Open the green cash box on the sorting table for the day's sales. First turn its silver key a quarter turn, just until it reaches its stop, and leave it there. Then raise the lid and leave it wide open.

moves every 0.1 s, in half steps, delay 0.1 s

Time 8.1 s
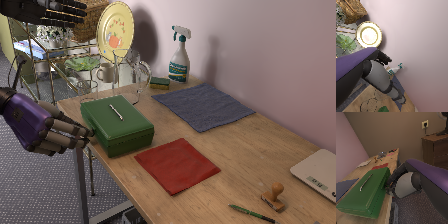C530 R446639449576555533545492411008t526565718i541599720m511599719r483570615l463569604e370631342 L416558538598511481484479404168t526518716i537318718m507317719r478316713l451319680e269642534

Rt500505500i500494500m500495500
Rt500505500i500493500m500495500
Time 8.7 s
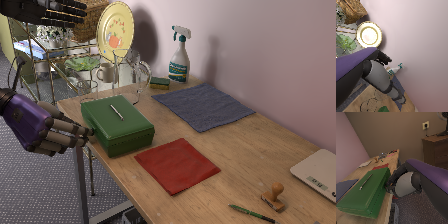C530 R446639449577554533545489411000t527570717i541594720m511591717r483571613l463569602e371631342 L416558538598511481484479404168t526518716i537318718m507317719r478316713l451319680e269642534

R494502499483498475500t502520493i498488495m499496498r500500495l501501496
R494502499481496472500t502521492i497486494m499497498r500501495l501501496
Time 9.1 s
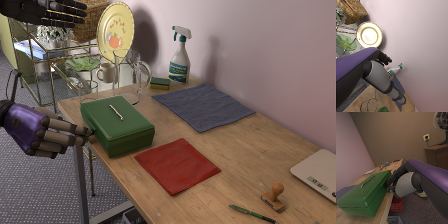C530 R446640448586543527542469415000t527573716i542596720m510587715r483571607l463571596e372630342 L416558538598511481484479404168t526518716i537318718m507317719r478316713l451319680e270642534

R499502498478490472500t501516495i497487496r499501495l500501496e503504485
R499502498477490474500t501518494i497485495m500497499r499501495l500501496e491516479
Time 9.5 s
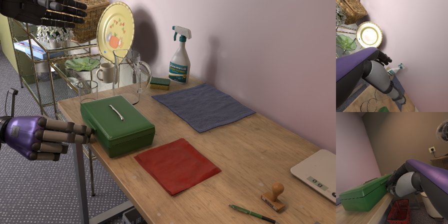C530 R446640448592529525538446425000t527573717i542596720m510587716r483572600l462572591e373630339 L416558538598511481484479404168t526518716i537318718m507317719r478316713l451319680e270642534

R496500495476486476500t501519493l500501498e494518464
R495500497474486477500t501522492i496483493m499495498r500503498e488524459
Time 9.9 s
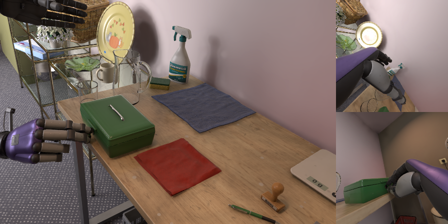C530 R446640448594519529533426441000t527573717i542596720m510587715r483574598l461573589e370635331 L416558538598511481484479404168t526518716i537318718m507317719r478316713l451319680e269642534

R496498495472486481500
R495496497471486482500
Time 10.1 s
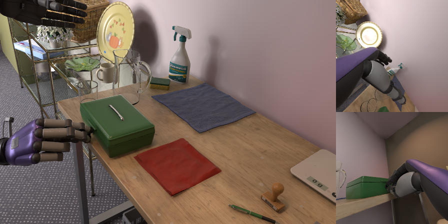C530 R446640447594516530530418451000t527573717i542596720m511587716r482575598l461573589e369638325 L416558538598511481484479404168t526518716i537318718m507317719r478316713l451319680e269642534

R495494497469488483500
R495494497469490486500
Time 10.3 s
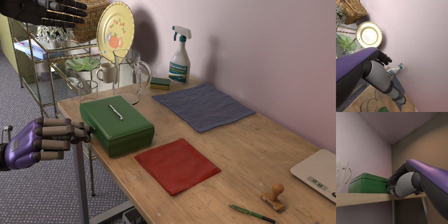C530 R446640447594515532527411463000t527573717i541596720m511587716r482576598l461573589e371638320 L416558538598511481484479404168t526518716i537318718m507317719r478316713l451319680e269642534

R496492498467492487500t500519493i497484494m499496498
R498492497466492489500t500517494i497485495m500497499
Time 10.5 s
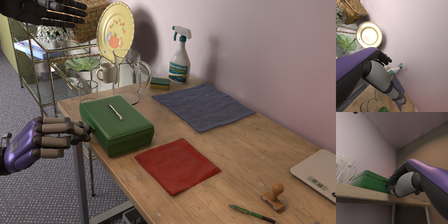C530 R446640447593515532523406475000t527573717i541596720m511587716r482576598l461573589e375636315 L416558538598511481484479404168t526518716i537318718m507317719r478316713l451319680e269642534

R499492498467494490500t500520493i497484494m500497498
R500494500473494491500t500518494i497486495m500498499
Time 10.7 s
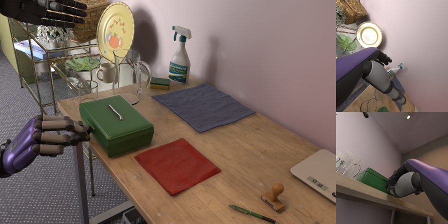C530 R446639447594516532520403489000t527572717i541595720m510586716r482576598l461573589e378634311 L416558538598511481484479404168t526518716i537318718m507317719r478316713l451319680e269642534

R500496503479496489500t500516494i498487495m500499499r500500499
R500496503485496491500t499513496i498489496m500500501
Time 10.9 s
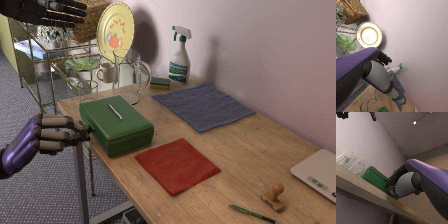C530 R446639447594516531517401499000t527571717i541595720m510586716r482576598l461573589e380632307 L416558538598511481484479404168t526518716i537318718m507317719r478316713l451319680e269642534

R500496503491498495500t499516494i498488495m500499499
R500496500496498498500t499519494i497486495m500498499
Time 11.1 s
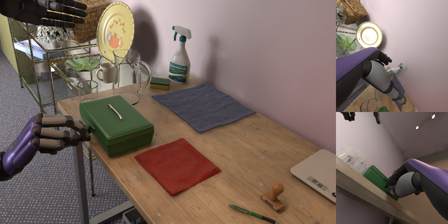C530 R446639447594514531514401503000t527571717i542595720m511587716r482575597l461573588e382631306 L416558538598511481484479404168t526518716i537318718m507317719r478316713l451319680e269642534

Rt500522492i497485494m499496498
Rt500524491i496484494m499495498
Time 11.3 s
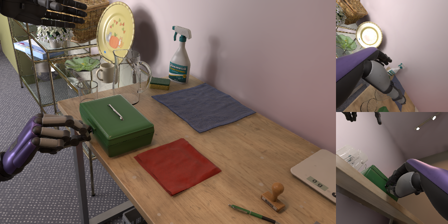C530 R446639447594514531513401504000t527571717i542595720m511587716r482575597l461573588e382631306 L416558538598511481484479404168t526518716i537318718m507317719r478316713l451319680e269642534

hold
Rt500524491
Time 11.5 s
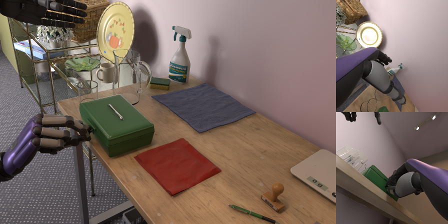C530 R446639447594514531513401504000t527572717i542595720m510586716r482575597l461573588e382631306 L416558538598511481484479404168t526518716i537318718m507317719r478316713l451319680e269642534

hold
R497496500t500517494i498488496m500497498
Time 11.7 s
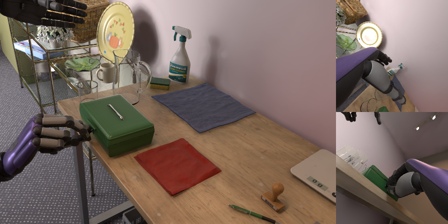C530 R446639447594514531513401504000t527572717i542595720m510586716r482575597l461573588e382631306 L416558538598511481484479404168t526518716i537318718m507317719r478316713l451319680e269642534

R493494498497500502500t500505499i499497499m500499500
R491490495497498505500t500499500i500501500m500501500l500500501
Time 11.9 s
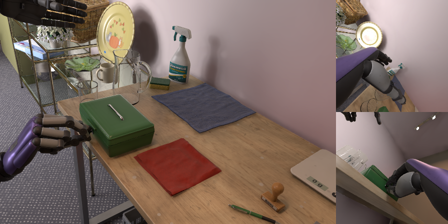C530 R446639447594514531513401504000t527571717i542595720m510586716r482575597l461573588e382631306 L416558538598511481484479404168t526518716i537318718m507317719r478316713l451319680e269642534

R487488493498498507500t500498500i499502500m500503500l500500501
R481488489496500508500t499498499i500504500m500504500l501500500e507496489
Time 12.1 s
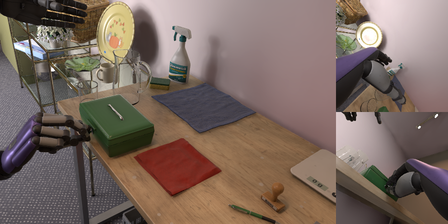C530 R446638447594517531516401505000t528568718i542595720m510586716r482575597l461573589e383631304 L416558538598511481484479404168t526518716i537318718m507317719r478316713l451319680e269642534

R478486492497500510500t499499499i500505500m500506501r500500501l501500500
R481484495497500510500t499488499i500512500m500516502r500499503l500500505
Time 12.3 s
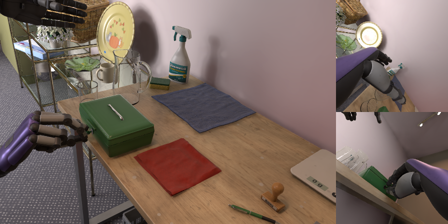C530 R444637445593521531520402507001t527567718i541598720m510589716r482575597l461573589e383630302 L416558538598511481484479404168t526518716i537318718m507317719r478316713l451319680e269642534

R482484499496500511500t499482500i500515500m501520502r500496511l501496508
R484480505496500511500t500486500m501518502r500498507l502496511
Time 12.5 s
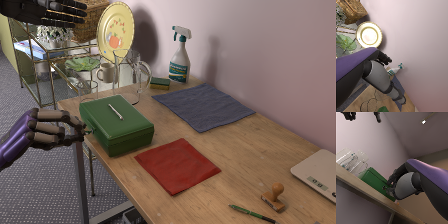C530 R442636445592526530524403508016t526560717i541605720m510599717r483574600l460573592e383630301 L416558538598511481484479404168t526518716i537318718m507317719r478316713l451319680e269642534

R484474512496500511500r500497511l501498506
R488470517497500512500t500499500m500505501r500498508l501501504
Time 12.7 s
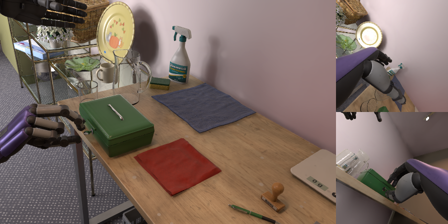C530 R440634446590531530529405510036t526550717i541613720m511611718r483572607l462569599e383630300 L416558538598511481484479404168t526518716i537318718m507317719r478316713l451319680e269642534

R495468519497500512500i500501499l501500503e509490521
R500474520496500511500r500500503e512486521
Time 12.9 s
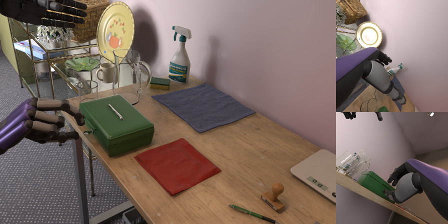C530 R439631448589536529534407512038t526550717i541614720m511614719r483570613l462570601e384630301 L416558538598511481484479404168t526518716i537318718m507317719r478316713l451319680e269642534

R508480519497500510500l501499502
R511486517499500506500l501499502
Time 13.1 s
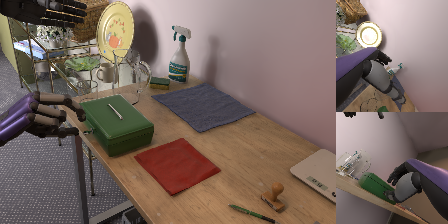C530 R440629450587541528539409513038t526550717i541614719m511614719r483570615l462569602e385629304 L416558538598511481484479404168t526518716i537318718m507317719r478316713l451319680e269642534

R506492511
R500496503502498499500
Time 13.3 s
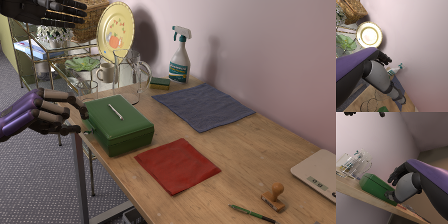C530 R441628452586543528541410514038t526550717i542614719m511614719r483570615l463569604e385628306 L416558538598511481484479404168t526518716i537318718m507317719r478316713l451319680e269642534

hold
hold
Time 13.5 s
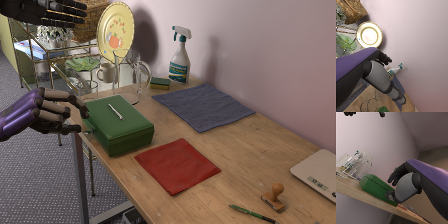C530 R441628452586543528541410514038t526550717i542614719m511614719r483570615l463568604e385628306 L416558538598511481484479404168t526518716i537318718m507317719r478316713l451319680e269642534

R505498503
R515498509500498500500
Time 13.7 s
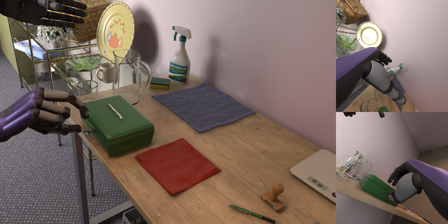C530 R441628452586542529540409513038t526550717i542614719m511614719r483570615l463568604e385628306 L416558538598511481484479404168t526518716i537318718m507317719r478316713l451319680e269642534

R519496511500496500500
R517496512
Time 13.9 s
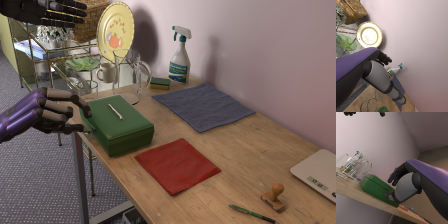C530 R443628454586542529540409514038t526550717i542614719m511614719r483570615l463568604e386628306 L416558538598511481484479404168t526518716i537318718m507317719r478316713l451319680e269642534

R513496510500496500500e514486505
R511496507
